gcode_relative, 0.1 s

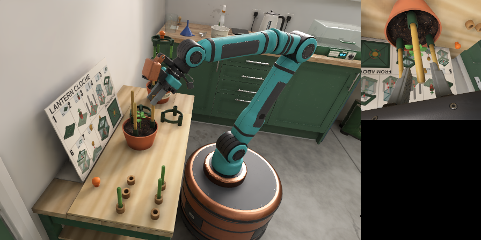R 461 258 221, 53 34 -77, -54 84 0, 32. Camera 282 994 675, 7 -81 -58, -98 -15 10

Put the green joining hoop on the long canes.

G91 G1 X-4.6 Y-2.8 Z7.7
